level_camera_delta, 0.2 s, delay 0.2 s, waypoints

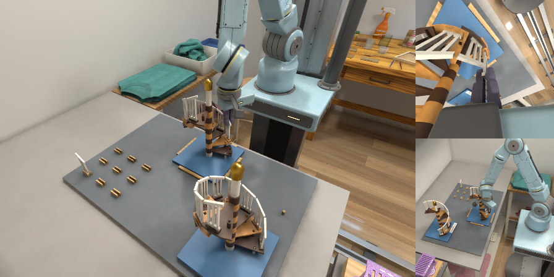R 58 421 597, 1 100 1, 91 -2 42, 3. Base. Camera 566, -1 64 77, 100 1 0

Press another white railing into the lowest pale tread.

R502511502499500501497
